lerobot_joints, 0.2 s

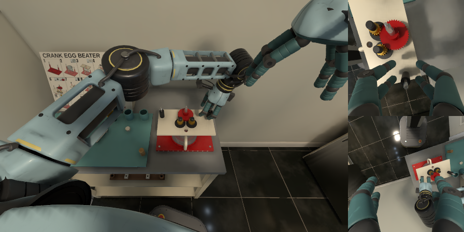R joints 152 29 -120 94 -38 94 142, 403 -120 420, 0 0 -100, 0 100 0, 112, tips 19 -66 131, 19 66 131, -19 66 131, -19 -66 131. L joints 97 -2 -103 59 -84 95 62, 520 8 160, -1 26 -97, 100 4 0, 39, tips 19 27 131, 19 -28 131, -19 -28 131, -19 28 131. Torso joints 732. Base. Camera 127 22 586, 60 19 -78, 30 -95 0
{"right_j1.pos": 152.1, "right_j2.pos": 28.7, "right_j3.pos": -120.4, "right_j4.pos": 93.9, "right_j5.pos": -38.4, "right_j6.pos": 94.4, "right_j7.pos": 142.2, "right_grip.pos": 100, "right_thumb_x.pos": 18.6, "right_thumb_y.pos": -65.9, "right_thumb_z.pos": 131.1, "right_index_x.pos": 18.6, "right_index_y.pos": 65.7, "right_index_z.pos": 131.2, "right_middle_x.pos": -18.6, "right_middle_y.pos": 65.7, "right_middle_z.pos": 131.2, "right_ring_x.pos": -18.6, "right_ring_y.pos": -65.7, "right_ring_z.pos": 131.2, "left_j1.pos": 97.0, "left_j2.pos": -2.1, "left_j3.pos": -102.8, "left_j4.pos": 59.0, "left_j5.pos": -84.5, "left_j6.pos": 95.5, "left_j7.pos": 61.8, "left_grip.pos": 35, "left_thumb_x.pos": 18.9, "left_thumb_y.pos": 27.4, "left_thumb_z.pos": 131.3, "left_index_x.pos": 18.6, "left_index_y.pos": -27.8, "left_index_z.pos": 131.3, "left_middle_x.pos": -18.6, "left_middle_y.pos": -28.0, "left_middle_z.pos": 131.1, "left_ring_x.pos": -18.6, "left_ring_y.pos": 28.3, "left_ring_z.pos": 131.1, "t1.pos": 731.7, "forward.pos": 0.0, "left.pos": 0.0, "turn_left.pos": 0.0}

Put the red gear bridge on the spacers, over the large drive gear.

{"right_j1.pos": 152.1, "right_j2.pos": 28.7, "right_j3.pos": -120.4, "right_j4.pos": 93.9, "right_j5.pos": -38.4, "right_j6.pos": 94.4, "right_j7.pos": 142.2, "right_grip.pos": 100, "right_thumb_x.pos": 18.6, "right_thumb_y.pos": -65.8, "right_thumb_z.pos": 131.2, "right_index_x.pos": 18.6, "right_index_y.pos": 65.7, "right_index_z.pos": 131.2, "right_middle_x.pos": -18.6, "right_middle_y.pos": 65.7, "right_middle_z.pos": 131.2, "right_ring_x.pos": -18.6, "right_ring_y.pos": -65.7, "right_ring_z.pos": 131.2, "left_j1.pos": 99.4, "left_j2.pos": -1.6, "left_j3.pos": -101.4, "left_j4.pos": 59.4, "left_j5.pos": -83.3, "left_j6.pos": 97.8, "left_j7.pos": 61.4, "left_grip.pos": 35, "left_thumb_x.pos": 18.9, "left_thumb_y.pos": 27.6, "left_thumb_z.pos": 131.3, "left_index_x.pos": 18.6, "left_index_y.pos": -27.7, "left_index_z.pos": 131.4, "left_middle_x.pos": -18.6, "left_middle_y.pos": -28.8, "left_middle_z.pos": 130.7, "left_ring_x.pos": -18.6, "left_ring_y.pos": 28.3, "left_ring_z.pos": 131.3, "t1.pos": 731.8, "forward.pos": -0.2, "left.pos": 0.0, "turn_left.pos": 0.0}
